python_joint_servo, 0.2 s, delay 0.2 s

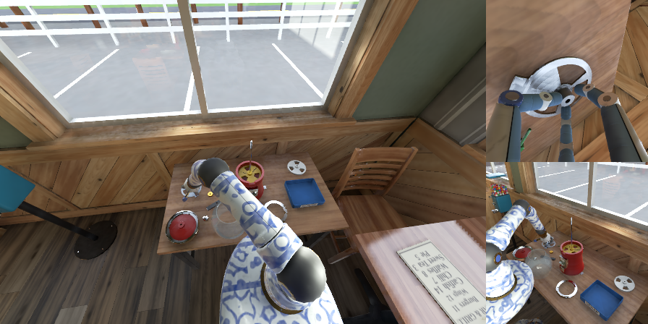R joints -35 73 1 74 -1 0 1, 605 398 21, 44 33 -84, 69 48 55, 28, tips 0 -17 133, 21 10 150, -23 11 150. Torso joints 581. Base. Head -7 49. Camera 18 142 882, 66 -8 -75, -12 -99 0
arm.servo_j([-0.617, 1.273, 0.016, 1.298, -0.017, -0.007, 0.016])
arm.gripper.move(0.028)
arm.move_thumb(0.000, -0.017, 0.133)
arm.move_index(0.021, 0.010, 0.150)
arm.move_middle(-0.023, 0.011, 0.150)
torso.move(0.581)
base.move(0.000, 0.000, 0.000)
head.move(-0.121, 0.849)

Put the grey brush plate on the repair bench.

arm.gripper.move(0.047)
arm.move_thumb(0.000, -0.017, 0.134)
arm.move_index(0.035, 0.017, 0.152)
arm.move_middle(-0.035, 0.018, 0.152)
